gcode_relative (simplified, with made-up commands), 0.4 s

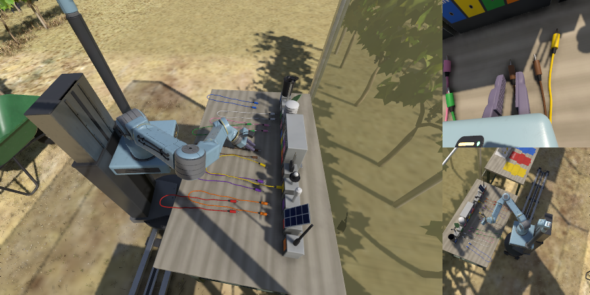R 604 -18 29, 75 -16 -64, -21 -98 0, 19. Camera 492 -643 812, -4 63 -77, 100 0 -6

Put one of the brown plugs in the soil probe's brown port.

G91 G1 X9.3 Y-1.1 Z-14.9
